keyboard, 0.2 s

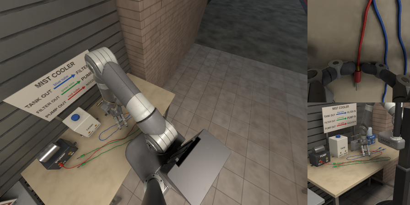R -329 915 422, 0 100 0, 44 0 -90, 11, tips 0 -18 157, 30 124 157, 0 15 159, -30 124 158. Base. Camera 918, 0 84 53, 100 0 0

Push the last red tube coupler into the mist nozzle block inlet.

> x6 thumb 0 2 0 middle 0 -2 0
